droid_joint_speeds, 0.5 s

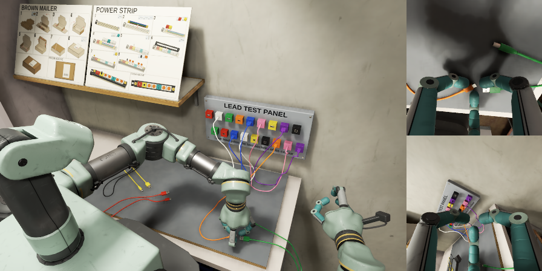R joints 36 73 -48 117 3 -16 -101, 582 -313 204, 90 42 -12, -11 -5 -99, 19, tips 0 -17 133, 15 9 133, -16 9 133. L joints 87 0 -104 88 -119 90 20, 446 -81 14, 0 -1 -100, 75 -66 0, 21, tips 0 18 133, 16 -10 133, -16 -9 132. Torso joints 326. Base. Camera -53 -350 799, 66 50 -56, 57 -82 -6

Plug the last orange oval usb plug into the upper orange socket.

[0.01, 0.00, -0.01, 0.00, 0.00, 0.00, 0.00, 0.87, 0.000, 0.000, 0.000, 0.000, 0.000, 0.000, 0.000, 0.000, 0.000, 0.00, 0.00, 0.00, 0.00, 0.00, 0.00, 0.00, 0.95, 0.000, -0.015, -0.001, -0.013, 0.009, -0.001, 0.013, 0.006, -0.001, 0.000, 0.000, 0.000, 0.000]
